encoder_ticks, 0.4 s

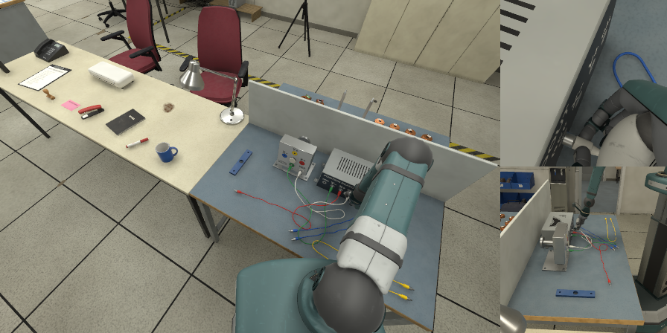R joints 35 76 90 -5 104, 528 -297 46, 66 25 -71, -44 -64 -63, 0, tips 15 36 106, 18 56 108, 7 45 62. Torso joints 867. Base. Camera 11 174 1009, 59 -1 -81, -1 -100 0
2451,2913,3074,1993,3233,0,15,36,106,18,56,108,7,45,62,867,0,0,2048

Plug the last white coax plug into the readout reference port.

2451,2913,3070,1994,3232,0,22,61,88,25,32,88,7,45,62,867,0,0,2048
